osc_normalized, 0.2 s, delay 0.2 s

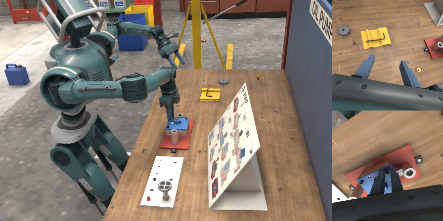R 413 -3 935, 0 0 -100, 22 97 0, 15. L 409 347 1033, 58 -27 -77, -43 -91 0, 59. Base. Camera 680 -1291 1743, -19 84 -51, 98 17 -8

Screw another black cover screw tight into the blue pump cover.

[0.001, 0.001, 0.001, -0.012, 0.004, 0.540, 1.00, 0.000, 0.000, 0.000, 0.000, 0.000, 0.000, -0.08, 0.000, 0.000, 0.000]
